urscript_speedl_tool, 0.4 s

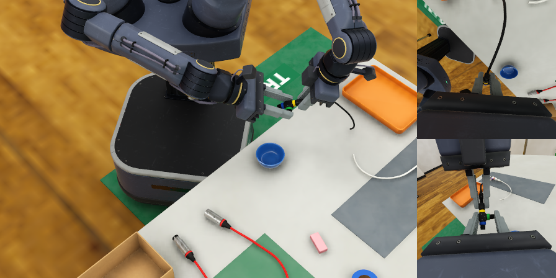R 130 1164 978, 89 46 2, -4 12 -99, 35. L 170 1156 985, -37 92 14, -4 14 -99, 14. Camera 1284, -3 79 61, 100 4 0

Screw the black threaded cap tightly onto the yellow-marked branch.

speedl(in_tool([0.000, -0.001, -0.001, 0.00, 0.00, 0.00]), a=5) # right
rq_move(211) # right
speedl(in_tool([-0.004, 0.000, 0.001, -1.25, 0.01, 1.24]), a=5) # left
rq_move(255) # left
